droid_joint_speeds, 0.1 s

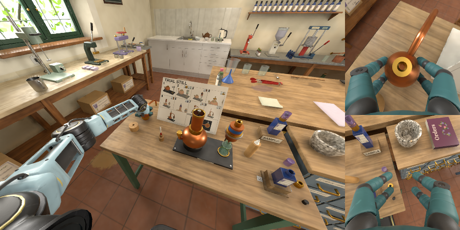R joints 73 106 -69 113 -101 62 -59, 449 -538 228, 54 -19 -82, -34 -94 0, 39, tips 19 -28 131, 19 28 131, -19 28 131, -19 -28 131. L joints 64 42 -69 62 -135 59 -38, 685 386 54, 52 24 -82, 42 -91 0, 56, tips 19 36 131, 19 -37 131, -19 -36 131, -19 35 131. Torso joints 679. Base. Head 16 41. Camera 134 22 587, 72 21 -66, 27 -96 0

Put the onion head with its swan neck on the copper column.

[0.00, 0.00, 0.00, 0.00, 0.00, 0.00, 0.00, 0.65, 0.000, 0.000, 0.000, 0.000, 0.000, 0.000, 0.000, 0.000, 0.000, 0.000, 0.000, 0.000, 0.00, 0.00, 0.00, 0.00, 0.00, 0.00, 0.00, 0.65, 0.000, 0.000, 0.000, 0.000, 0.000, 0.000, 0.000, 0.000, 0.000, 0.000, 0.000, 0.000, 0.000, 0.000, 0.000, 0.00, 0.00, 0.00]
